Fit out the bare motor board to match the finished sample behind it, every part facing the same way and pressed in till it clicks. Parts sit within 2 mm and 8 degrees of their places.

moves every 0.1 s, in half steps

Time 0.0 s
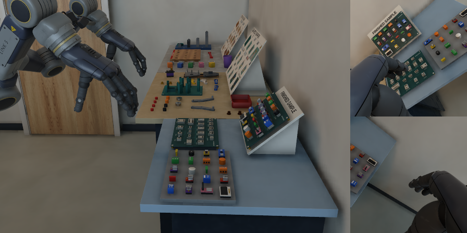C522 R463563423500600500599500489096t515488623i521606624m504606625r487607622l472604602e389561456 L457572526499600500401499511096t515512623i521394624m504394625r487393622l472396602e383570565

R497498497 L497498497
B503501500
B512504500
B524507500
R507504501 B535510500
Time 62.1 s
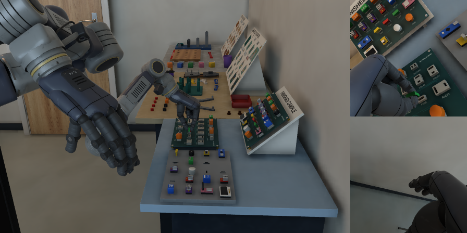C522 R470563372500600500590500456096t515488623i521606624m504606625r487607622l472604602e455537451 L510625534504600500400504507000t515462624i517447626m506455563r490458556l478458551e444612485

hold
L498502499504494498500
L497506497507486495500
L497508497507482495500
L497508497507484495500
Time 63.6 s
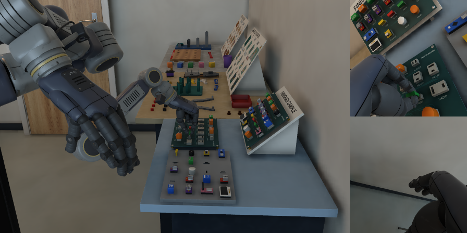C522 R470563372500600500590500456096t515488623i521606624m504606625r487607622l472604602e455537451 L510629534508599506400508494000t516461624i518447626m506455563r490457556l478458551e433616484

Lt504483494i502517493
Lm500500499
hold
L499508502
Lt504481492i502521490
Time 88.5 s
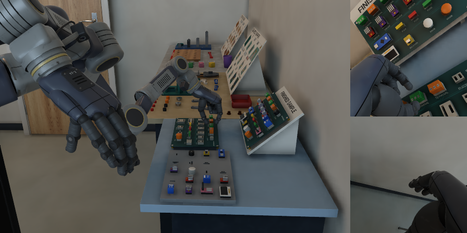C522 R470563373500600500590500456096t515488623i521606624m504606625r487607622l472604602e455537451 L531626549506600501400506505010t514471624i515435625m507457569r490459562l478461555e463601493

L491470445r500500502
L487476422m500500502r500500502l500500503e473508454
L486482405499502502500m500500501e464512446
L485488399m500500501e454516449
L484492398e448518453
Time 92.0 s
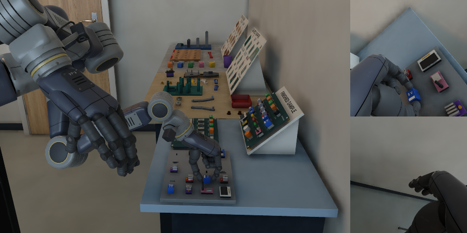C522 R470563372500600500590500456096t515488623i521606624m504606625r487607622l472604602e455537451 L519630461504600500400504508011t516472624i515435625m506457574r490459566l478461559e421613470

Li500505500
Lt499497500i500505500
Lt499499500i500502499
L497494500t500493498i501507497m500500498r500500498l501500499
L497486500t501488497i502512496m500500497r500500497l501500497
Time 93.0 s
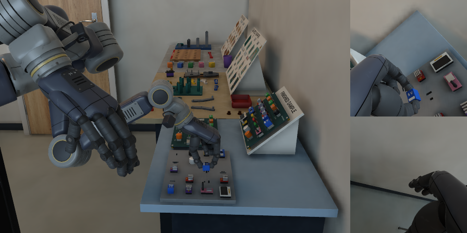C522 R470563372500600500590500456096t515488623i521606624m504606625r487607622l472604602e455537451 L519622467504600500400504508007t515470624i516440625m506456569r491460561l479461555e425611467

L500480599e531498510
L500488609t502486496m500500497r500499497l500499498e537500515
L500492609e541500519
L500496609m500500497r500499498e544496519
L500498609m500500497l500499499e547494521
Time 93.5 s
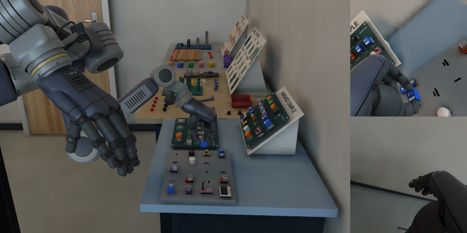C522 R470563372500600500590500456096t515488623i521606624m504606625r487607622l472604602e455537451 L520619497504600499400504509007t515470624i516440625m506456565r490459558l479460552e436610472

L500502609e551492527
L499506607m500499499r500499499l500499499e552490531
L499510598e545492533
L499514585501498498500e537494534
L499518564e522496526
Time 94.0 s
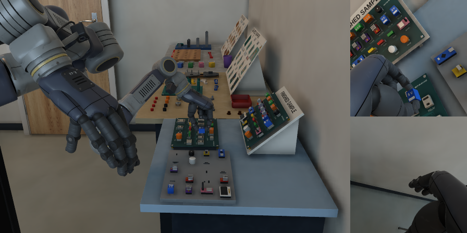C522 R470563373500600500590500456096t515488623i521606624m504606625r487607622l472604602e455537451 L520621525504600499400504508007t515470624i516440625m507455563r490458557l478459551e449608480

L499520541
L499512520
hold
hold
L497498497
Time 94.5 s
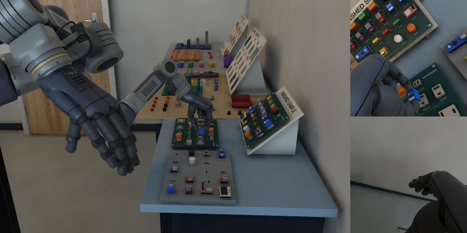C522 R470563372500600500590500456096t515488623i521606624m504606625r487607622l472604602e455537451 L520624531504600500400504508007t515470624i516440625m507455563r490458556l478459551e450608483

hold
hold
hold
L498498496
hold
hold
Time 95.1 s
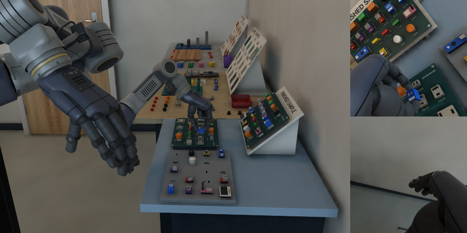C522 R470563372500600500590500456096t515488623i521606624m504606625r487607622l472604602e455537451 L520624530504600500400504508007t515470624i516440625m507455563r490458556l478459551e450608483

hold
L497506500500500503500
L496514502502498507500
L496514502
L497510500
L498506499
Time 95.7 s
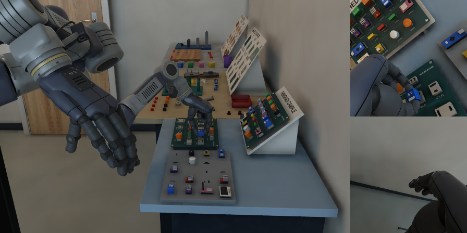C522 R470563372500600500590500456096t515488623i521606624m504606625r487607622l472604602e455537451 L520627531501600501400501507007t515469624i516440625m507455563r490458556l478459551e449609483

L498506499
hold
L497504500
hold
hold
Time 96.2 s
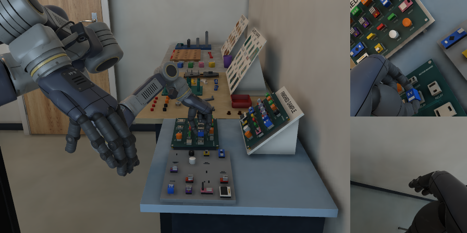C522 R470563372500600500590500456096t515488623i521606624m504606625r487607622l472604602e455537451 L520628530501600501400501507007t515469624i516440625m507455563r490458556l478459551e448609483

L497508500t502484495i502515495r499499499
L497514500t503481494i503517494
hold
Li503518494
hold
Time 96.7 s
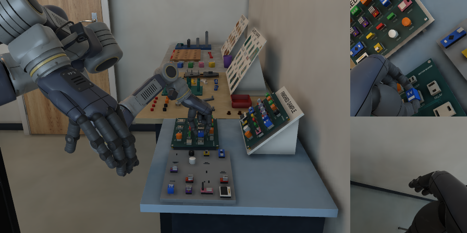C522 R470563372500600500590500456096t515488623i521606624m504606625r487607622l472604602e455537451 L520628530502600501400502507006t516469624i516440625m507455563r490457556l478458551e448609483

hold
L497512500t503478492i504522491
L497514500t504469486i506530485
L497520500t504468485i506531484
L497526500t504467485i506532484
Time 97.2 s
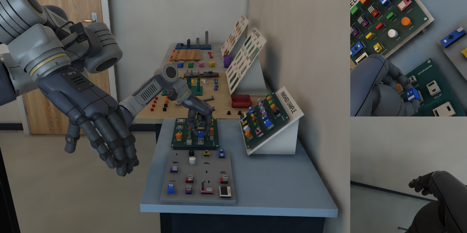C522 R470563372500600500590500456096t515488623i521606624m504606625r487607622l472604602e455537451 L520629530502600501400502507006t516468623i516440625m507455563r490457556l478458551e447610483

L497522500
Lt503468486i506532483
hold
hold
L497508500t502475491i504525489
L497500500t501491498i502509498
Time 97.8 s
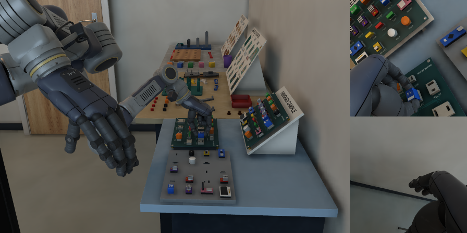C522 R470563372500600500590500456096t515488623i521606624m504606625r487607622l472604602e455537451 L520629530502600501400502507006t516468623i516440625m507455563r490457556l478458551e447610483

L497498500t500501500i499500500
L498500499t500502500i499498500
Lt499503499i499497499
L497498500t500503500i500497500
L497494500t500502500i500497500
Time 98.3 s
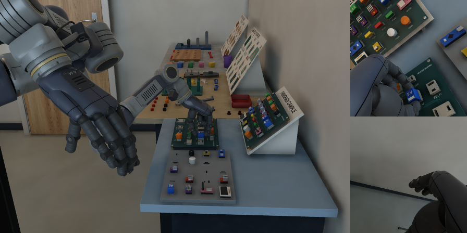C522 R470563372500600500590500456096t515488623i521606624m504606625r487607622l472604602e455537451 L520629531501600501400501507012t516472623i516437625m507455563r490457556l478458551e448610483

L498488499i500497500m500500502r500501502l500501501
L498478499i499498500m500501505r501503503l501503503
L498470496t499497501i499502500m500501511r500502510l501502509
L500464484t500497500i500504499m500501509r500501508l501501507e517484489
L500462469t501486497i502515496m500500503r500500503l500499503
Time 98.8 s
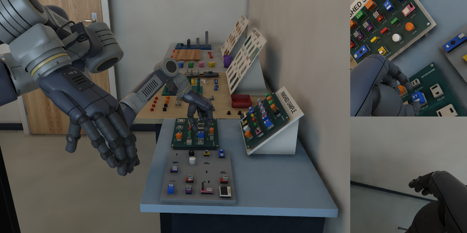C522 R470563373500600500590500456096t515488623i521606624m504606625r487607622l472604602e455537451 L520623529501600501400501507010t515472624i515436625m507457573r490460564l479461558e450607482

L501468443498502499500t500497499i500502499m500500502r500500502l500500501
L503478424t500489497i501509497m500500499r500500499l500500499
L503490419500502497500t499506502i499493502m500500502r500500502l500500501
L503498419t500497500i500503500m500500499r500500499l501500500
L504508427498500499500t500507502i499493503m499500501r500500501l500500501e462508476
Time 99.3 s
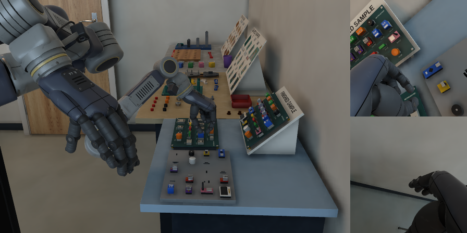C522 R470563372500600500590500456096t515488623i521606624m504606625r487607622l472604602e455537451 L521618510503600500400503508002t515466623i516441624m507456574r490460565l479461559e443609475

L503516440498500499500t500504501e466508482
L501522459m500500501e470512493
L499522476e476510501
L499514489e486506501
Le494502500
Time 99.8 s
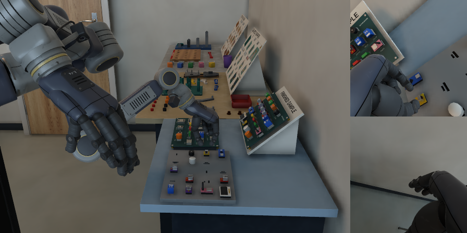C522 R470563372500600500590500456096t515488623i521606624m504606625r487607622l472604602e455537451 L522623500503600500400503508007t515469624i516437626m506456574r490460566l478461559e436611474

hold
hold
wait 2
L499514502500500497500
L499528502
L499528502
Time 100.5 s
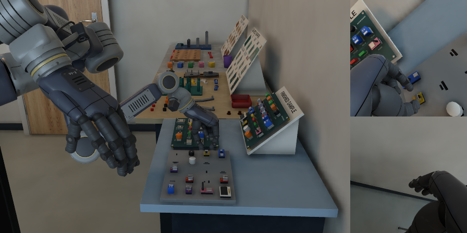C522 R470563372500600500590500456096t515488623i521606624m504606625r487607622l472604602e455537451 L522626500504600500400504508008t515469624i516437626m506456574r490460566l478461559e433612475

L500518500t500496500i500505500
L498510499t500495500
L498504499t500495500i501506500
Lt500496500i501506500
Lt500501500i501506500
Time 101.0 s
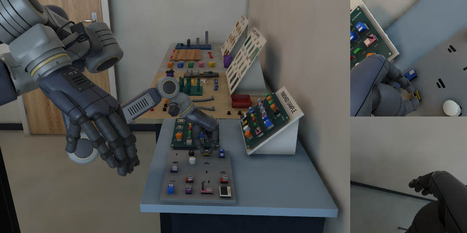C522 R470563372500600500590500456096t515488623i521606624m504606625r487607622l472604602e455537451 L522629500505600499400505508001t515465625i516443626m506456574r490460566l478461559e432613476

Lt500497499i500504498
Lt501492497i501508496m500500498r500500498l501500498
L497494500t501486496i502510495m500500497r500500497
L497486500t501487496m500500497l501499497
L498476499m500500497r500500497
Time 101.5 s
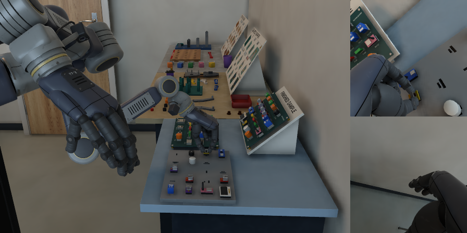C522 R470563372500600500590500456096t515488623i521606624m504606625r487607622l472604602e455537451 L522628500504600499400504508000t515464624i516444625m507456572r490460563l479461557e432613476

L499470502500504500500t501489497m500500497r500500497l501500498
L491468516500514500500i501511496m500500497l500500498
L486468532500526500500m500500497r500500497l500500498e544486503
L482474543500534500500
L480482546500538500500t502489496m500500497r500499497l500499498
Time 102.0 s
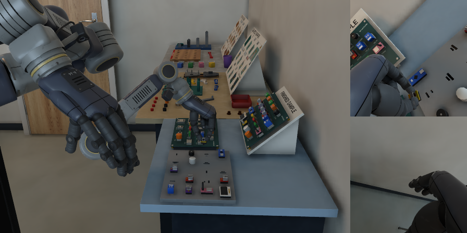C522 R470563372500600500590500456096t515488623i521606624m504606625r487607622l472604602e455537451 L520620506504600499403505526000t515464624i516444625m507456567r490460559l479460554e442610477

L480488546500538500500
L481490547500538500500m500500497r500499498l500499498
L483494546500540500500
L482494543500538500500
L486496532500526500500m500499498r499499499l500499499
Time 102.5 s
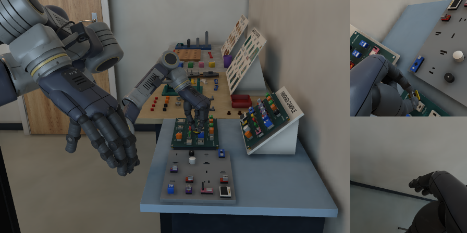C522 R470563372500600500590500456096t515488623i521606624m504606625r487607622l472604602e455537451 L515618519504600497420505559000t515464624i516444625m507456564r490459557l478459552e454606488

L490498521500516500500
L493498515500514500500
L494494516501512498500e506502531
L498492522503512497500e482524568
L490498518500514500500e459538599
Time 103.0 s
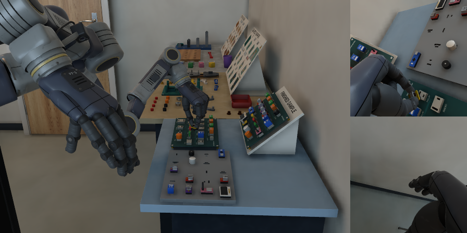C522 R470563372500600500590500456096t515488623i521606624m504606625r487607622l472604602e455537451 L514617524505600498429505570000t515464624i516444625m507455562r490458556l478458551e456608498

L485504518497520503500e459528602
L484502526499526502500e468512601
L485500534500530500500e469498605
L482500540500534500500e471488606
L481500544498538499500e472478602
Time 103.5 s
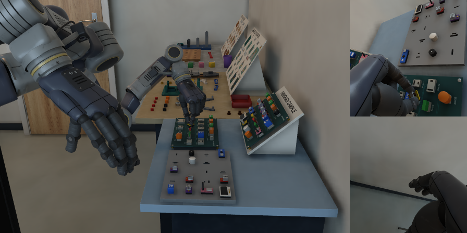C522 R470563373500600500590500456096t515488623i521606624m504606625r487607622l472604602e455537451 L510618533502600497450504586000t515464624i516444625m507455562r490458556l478458551e446610527

L480502546498538499500e474468596
L480504546500538500500e478462589
L481504544500538500500e483456580
L481506544500538500500e486452572
L481508544500540500500e490448565
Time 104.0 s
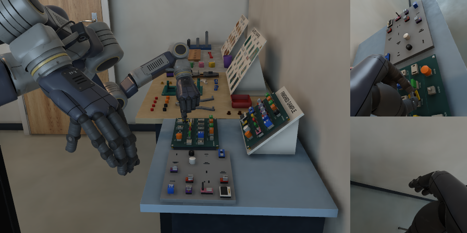C522 R470563373500600500590500456096t515488623i521606624m504606625r487607622l472604602e455537451 L505619546501600496485504599000t515464624i516444625m507455562r490458556l478458551e440600551

L481512541500536500500e492450553
L483518536500528500500e496460536
L489518525500520500500e502476520
L495508509501510498500e504490508
hold
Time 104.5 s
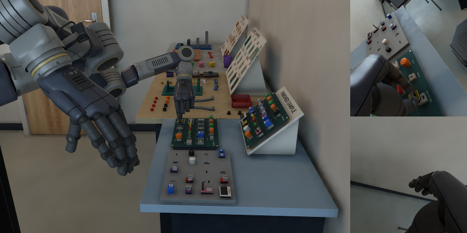C522 R470563373500600500590500456096t515488623i521606624m504606625r487607622l472604602e455537451 L502624554500600495508505600000t515464624i516444625m507455562r490458556l478458551e439591560

hold
hold
hold
L497504497502496501500
L495510496502492501500e489502504
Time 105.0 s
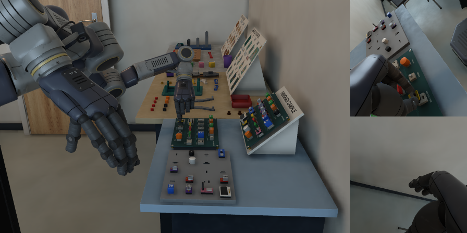C522 R470563373500600500590500456096t515488623i521606624m504606625r487607622l472604602e455537451 L502624554500600496506504600000t515464624i516444625m507455562r490458556l478458551e438591559

L495510496e486498507
L497508497e492496506
L496508499e496496505
L498506499e496494505
hold
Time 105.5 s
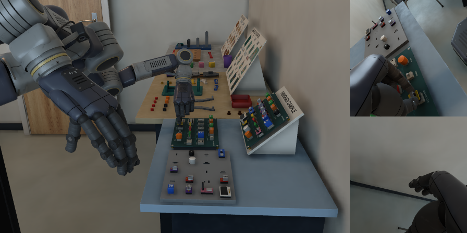C522 R470563373500600500590500456096t515488623i521606624m504606625r487607622l472604602e455537451 L501627554500600496505504600000t515464624i516444625m507455562r490458556l478458551e436590561

hold
L497506497t502488496i502513495r500499500
L497512497t503485495i503516494e496498505
L497520500t502484495e495496506
L497526500e495498503
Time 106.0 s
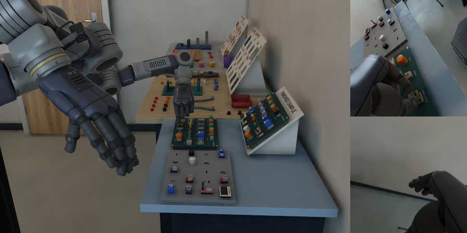C522 R470563372500600500590500456096t515488623i521606624m504606625r487607622l472604602e455537451 L501628554500600496505504600000t516464624i517444625m507455562r490457556l478458551e435589562

L498524499
hold
hold
hold
L497508500t501492497i501508497
L497498500t500501500i500501500e498492506
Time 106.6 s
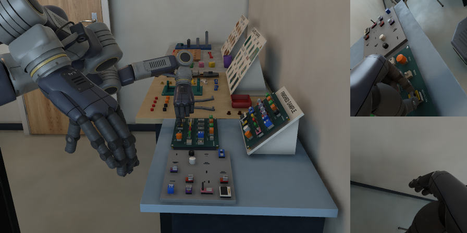C522 R470563372500600500590500456096t515488623i521606624m504606625r487607622l472604602e455537451 L501628554500600496505504600000t515464624i517444625m507455562r490457556l478458551e435589563

L498496499t500502500i500499500e497488510
Lt500503500i500497500e498490509
Lt500503500i500497500
Lt500503500i500497500
L498494499t500501500i499497500m500500502r500501501l500501501
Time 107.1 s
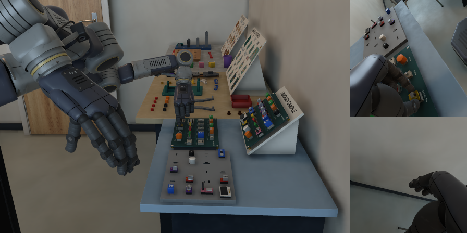C522 R470563373500600500590500456096t515488623i521606624m504606625r487607622l472604602e455537451 L501628554500600496505504600006t515469624i517440626m507455562r490457556l478458551e434587565

L498488499i499497500r500501504l500500503
L498478499m500500505l500501504e499484510
L497470495t500503501i499497500m500501508r500501507l501502506e497474516
L495466472i499497500e493482512
L494470445t500502500m499499504r500501505l500500502e491488511
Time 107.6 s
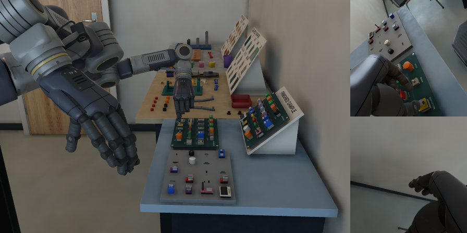C522 R470563373500600500590500456096t515488623i521606624m504606625r487607622l472604602e455537451 L501621550500600496505504600010t515471625i515435626m507456571r490459564l478460558e433583567

L493476421m499500502r500500502l500500502e492500504
L490482403m500500502e496516492
L489488394r500500501e503524484
L492492394497502500500m500500502l501501501e510524482
L492496394e517522480
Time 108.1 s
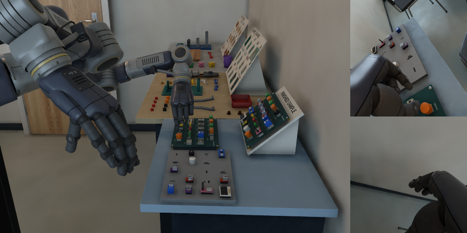C522 R470563373500600500590500456096t515488623i521606624m504606625r487607622l472604602e455537451 L499618523499600496506504600011t515471624i515435626m506456574r490460566l479461560e433587565

L489498394e520518480
L489500394
L491502393498502499500
L492504394
L492506397
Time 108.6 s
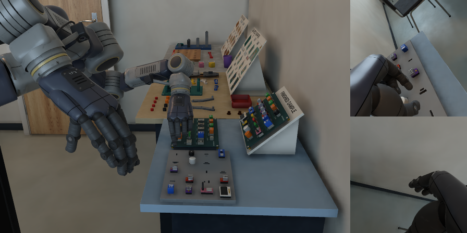C522 R470563373500600500590500456096t515488623i521606624m504606625r487607622l472604602e455537451 L497618493499600496507504600011t515471624i515435626m506456574r490460566l479461560e439592558

L492508407
L490512419
L493518440
L495518459498502499500
L497510479
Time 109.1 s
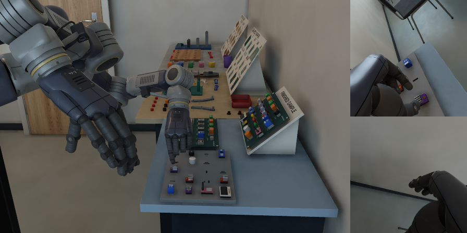C522 R470563373500600500590500456096t515488623i521606624m504606625r487607622l472604602e455537451 L496623476499600496508505600011t515471624i515435626m506456574r490460566l479461560e446596551

L498504493500500500500
hold
hold
L500514500
L500528500498502499500
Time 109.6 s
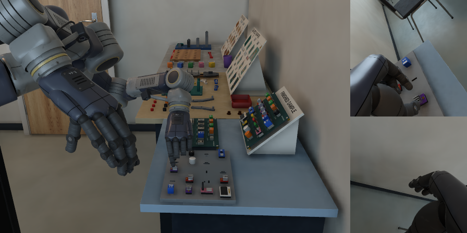C522 R470563373500600500590500456096t515488623i521606624m504606625r487607622l472604602e455537451 L496625476499600495508505600011t515471624i515435626m506456574r490460566l479461560e445597550

L499528502
L499518502t500496500i501506500
L500510500
L498504499t500496500i501507500
Lt500496500i501507500
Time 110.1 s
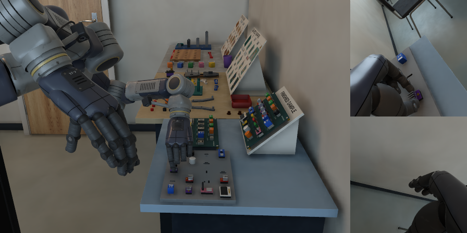C522 R470563373500600500590500456096t515488623i521606624m504606625r487607622l472604602e455537451 L496629476500600495508505600004t515467624i516441626m506456574r490460566l479461560e443599549

Lt500496500i501507500
Lt500498499i500504498
Lt501493497i501509496m500500498r500500498l500500498
L498494499t501487495i502512494m500500497r500500497l501500497
L498486499t501486496m500500497
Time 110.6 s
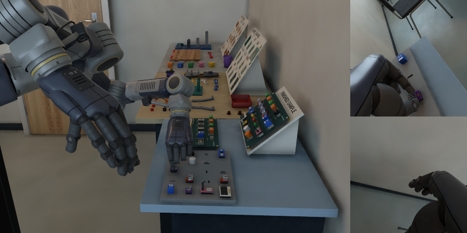C522 R470563373500600500590500456096t515488623i521606624m504606625r487607622l472604602e455537451 L496628476499600495508505600002t515467624i516444625m506456572r490460564l479461558e444599549

L498478499m500500497r500500497l501499497
L500470503i502512496m500500497r500500497
L505466522m500500497l500500498
L513466547t502488496m500500497r500500497l500500498
L523474572e498472527
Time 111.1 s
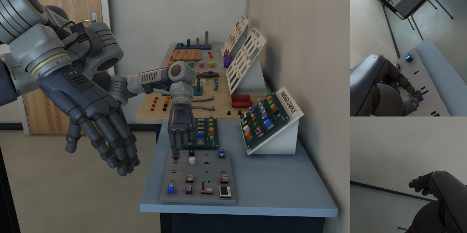C522 R470563372500600500590500456096t515488623i521606624m504606625r487607622l472604602e455537451 L499620483500600495508505600002t515466624i516443626m506456568r490460560l479460554e445595552

L528482588m500500497r500499497l500499498e496470530
L531486597
L533490598m500500497r500499498l500499498
L533494598503500500500
L531496597m500499498r500499498e506470521
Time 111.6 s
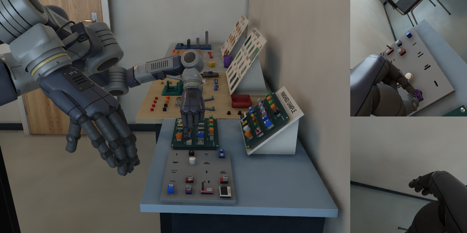C522 R470563373500600500590500456096t515488623i521606624m504606625r487607622l472604602e455537451 L508618511500600495508505600002t515466624i516443626m506455564r490459557l478459552e443589559

L531498597e510466519
L533500598e515466513
L533504598m500500499r499498499l500499499e521464510
L531506594e527464505
L527508586e530466499
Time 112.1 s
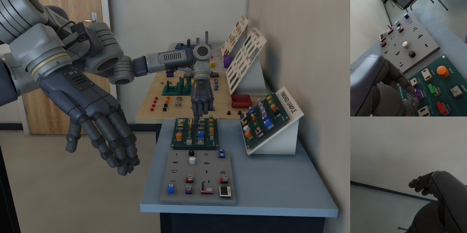C522 R470563373500600500590500456096t515488623i521606624m504606625r487607622l472604602e455537451 L517619538500600495508505600002t515466624i516443626m506455563r490457556l478458551e448579562

L524512575e532468496
L516516555e529476493
L510518535e523484491
L504512517
hold
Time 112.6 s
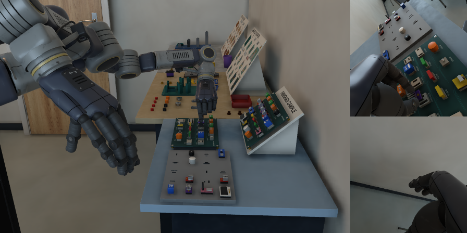C522 R470563373500600500590500456096t515488623i521606624m504606625r487607622l472604602e455537451 L521623550499600495508505600002t515466624i516443626m506455563r490457556l478458550e454574561

hold
hold
L496504499498494499500
L496510499497490497500
L497512497
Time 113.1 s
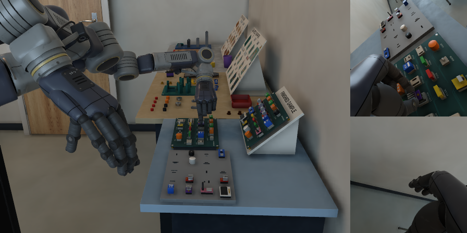C522 R470563373500600500590500456096t515488623i521606624m504606625r487607622l472604602e455537451 L521625550501600494504506600002t515466624i516443626m506455563r490457556l478458550e452575561

L497510497
L498506499
L498506499
hold
L497502497
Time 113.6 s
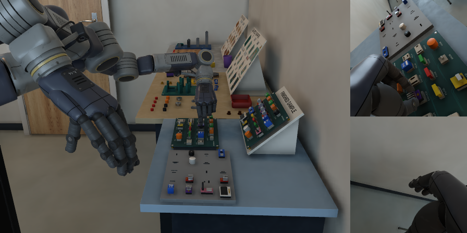C522 R470563373500600500590500456096t515488623i521606624m504606625r487607622l472604602e455537451 L521626550501600494504506600002t515466624i516443626m506455563r490457556l478458550e452576561

hold
hold
L497506497t503484495i503517494
L497512497t503483494i503518493
L498520499
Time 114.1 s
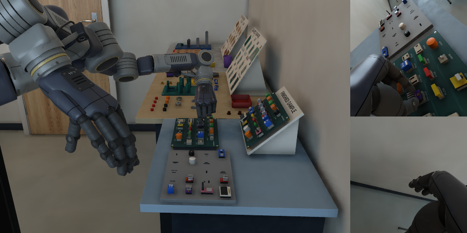C522 R470563373500600500590500456096t515488623i521606624m504606625r487607622l472604602e455537451 L521627550501600494504506600002t515466624i518444626m506455562r490457556l478458550e452576561

L498528499
L497526497
hold
L496516499
hold
L496514499t501487496i501514494
L496506499t500496499i500505499
L498498499t500501500i500499500
